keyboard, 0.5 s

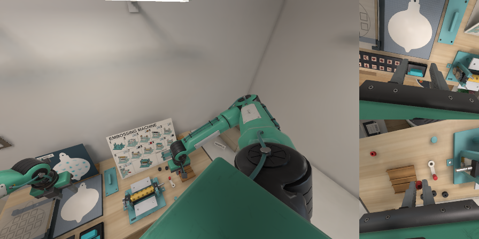R -1 704 347, 0 100 0, -90 0 -43, 14. L -498 619 208, -1 100 1, 89 0 45, 47. Base. Camera 843, 0 66 75, 100 0 0

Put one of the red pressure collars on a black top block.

R> a96 r22 s45 x13
